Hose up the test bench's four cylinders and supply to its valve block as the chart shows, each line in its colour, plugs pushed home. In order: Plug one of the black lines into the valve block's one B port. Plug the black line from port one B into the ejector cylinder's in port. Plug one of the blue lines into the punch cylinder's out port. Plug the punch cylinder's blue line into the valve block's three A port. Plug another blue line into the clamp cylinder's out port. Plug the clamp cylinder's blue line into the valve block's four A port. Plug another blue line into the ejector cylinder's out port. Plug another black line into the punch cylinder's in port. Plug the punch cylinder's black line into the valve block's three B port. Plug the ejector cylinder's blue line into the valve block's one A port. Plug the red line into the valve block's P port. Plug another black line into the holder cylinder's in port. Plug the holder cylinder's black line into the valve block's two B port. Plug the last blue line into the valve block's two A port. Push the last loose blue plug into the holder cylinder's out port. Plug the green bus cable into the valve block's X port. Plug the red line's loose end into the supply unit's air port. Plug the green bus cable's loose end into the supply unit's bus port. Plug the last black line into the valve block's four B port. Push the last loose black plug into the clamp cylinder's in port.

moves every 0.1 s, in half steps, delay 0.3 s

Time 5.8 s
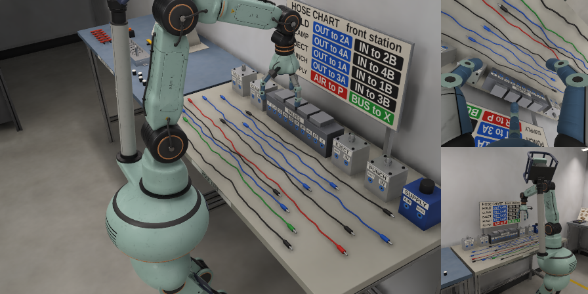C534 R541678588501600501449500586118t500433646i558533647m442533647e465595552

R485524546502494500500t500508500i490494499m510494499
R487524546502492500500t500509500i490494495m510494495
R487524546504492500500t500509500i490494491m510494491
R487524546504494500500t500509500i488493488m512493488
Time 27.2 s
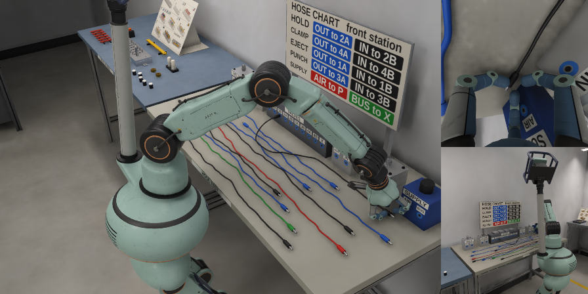C534 R616747518539591516580458543022t500482631i518510632m483510632e525638527

Rt500504500i496498500m504497500
R500504500500498500500t500498500i496497500m500499500
Rt500498500i496497500m500500499
Ri496496500
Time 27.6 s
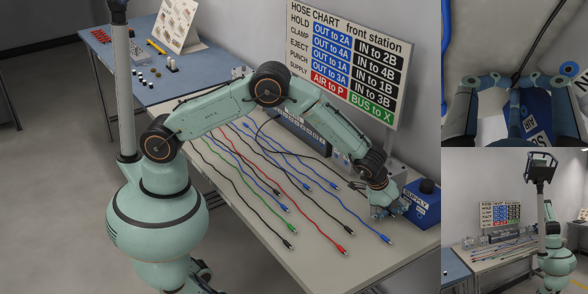C534 R616747518539590517580458542013t500486632i513508633m487508633e525638527

Ri496496500
R490502496i496495500
R480500489
R476498485t500501500i501497499
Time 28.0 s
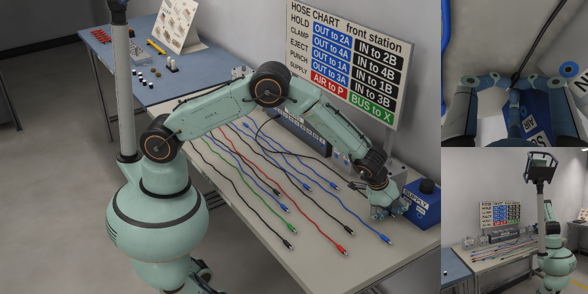C534 R616747518539590517580457543012t500485632i509508633m487508633e525639527

R474500485t500504498i499496497m504498498
R474502487t500505498i497497497m505497497
R478500489t500504498i496497497m506497497
R486500494t500503498i496497497m505497497
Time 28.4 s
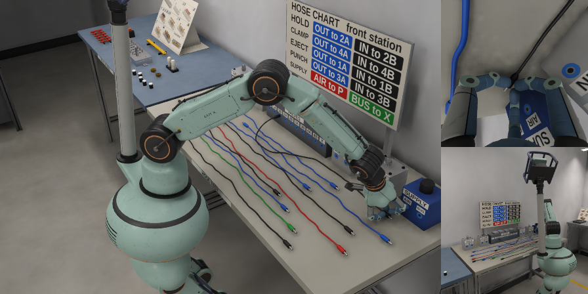C534 R613747516539590517580457543008t500485633i505505632m487508632e524636526

R494500498t500503501i499500502m502499502
Rt500503502
Rt500503502i499500502m503499502
Rt500494500i509505500m496503500
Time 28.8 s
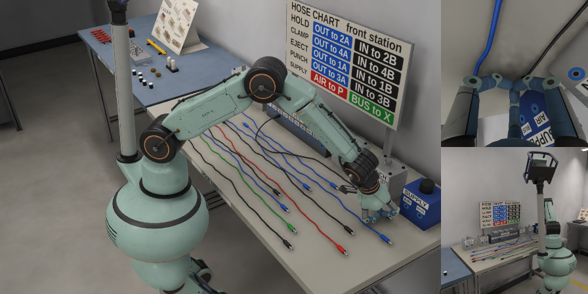C534 R608747514539590517580457543001t500489631i504502630m491505630e522634525

Rt500489499i513507499m492505499
R500500500502502502500
Rt500495500
R500498500500500500500
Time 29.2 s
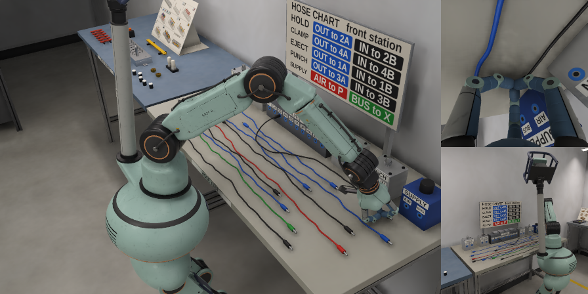C534 R608747514539590517580458543002t500490633i506504633m491505633e522634525

R500476500
R498454500m499500500
R498448502494500508500
R498458502485498518500
